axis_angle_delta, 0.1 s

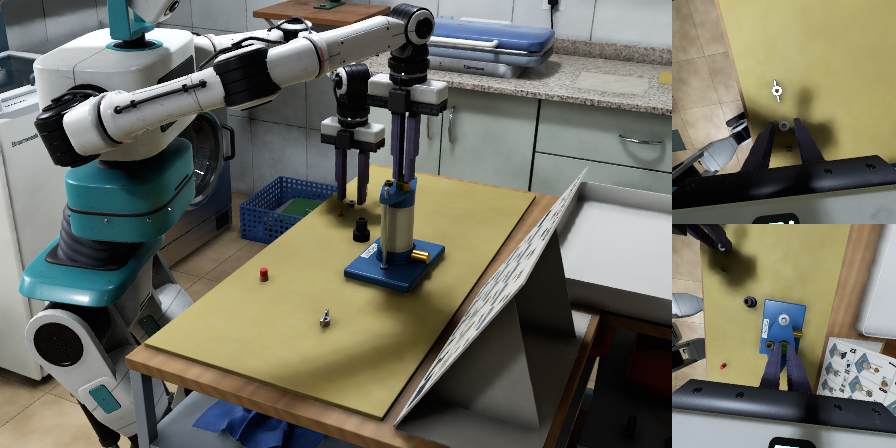R 569 -60 199, 0 0 -100, 94 -33 0, 10. L 445 207 33, 0 0 -100, 94 -33 0, 36. Base. Camera 637 -1382 713, -13 90 -42, 99 14 1

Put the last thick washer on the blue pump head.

right position: 0.0 0.0 0.0; gripper: 0.0
left position: 0.0 0.0 -0.2; rotation: -0.43 -0.90 -0.01 0.2
base: 0.0 0.0 0.0
